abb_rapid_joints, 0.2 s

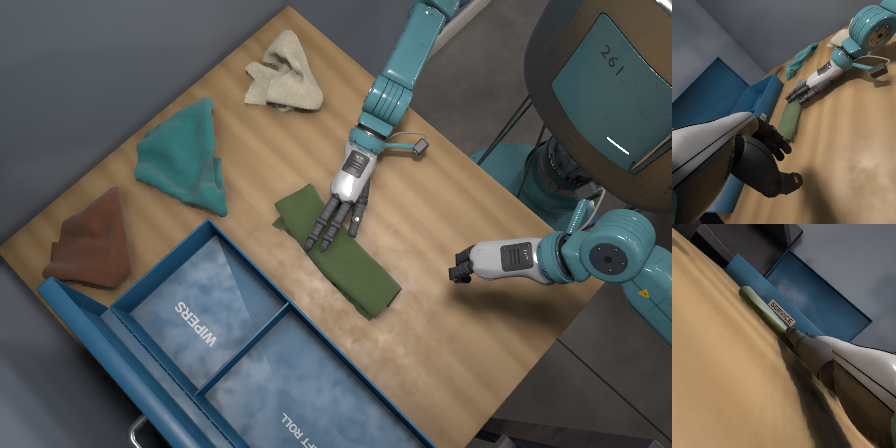R joints 15 27 -30 99 17 -28 12, 529 -140 808, 42 20 -89, 80 38 46, 31, tips 56 103 74, 27 144 96, 4 154 102. L joints 76 43 -82 128 45 -71 53, 428 83 953, 0 0 -100, -83 55 0, 31, tips 15 -24 124, 21 -70 125, 4 -70 125. Torso joints 317. Base. Camera 713 105 1773, -17 -24 -96, -82 57 1
T_ROB_R: MoveAbsJ [14.8,27.3,-30.3,99.4,16.5,-28.1,12.1], vmax, fine, tool0;
T_ROB_R: g_MoveTo 30.6;
T_ROB_R: Set_thumb [55.8,103.4,74.3];
T_ROB_R: Set_index [27.0,144.3,95.8];
T_ROB_R: Set_middle [4.4,153.8,101.7];
T_ROB_L: MoveAbsJ [76.0,43.2,-81.9,127.9,45.1,-70.6,53.3], vmax, fine, tool0;
T_ROB_L: g_MoveTo 30.9;
T_ROB_L: Set_thumb [14.9,-24.0,124.3];
T_ROB_L: Set_index [21.2,-70.0,125.2];
T_ROB_L: Set_middle [4.1,-69.7,125.3];
Set_torso [317.4];
Set_base [0.0,0.0,0.0];

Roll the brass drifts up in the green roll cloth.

T_ROB_R: MoveAbsJ [16.7,26.7,-31.1,97.3,17.2,-27.9,11.7], vmax, fine, tool0;
T_ROB_R: g_MoveTo 29.9;
T_ROB_R: Set_index [26.9,143.6,96.5];
T_ROB_R: Set_middle [4.4,153.5,102.1];
T_ROB_L: g_MoveTo 31.2;
T_ROB_L: Set_index [21.1,-69.7,125.1];
T_ROB_L: Set_middle [4.1,-69.8,125.3];
Set_base [-0.1,-0.1,0.0];
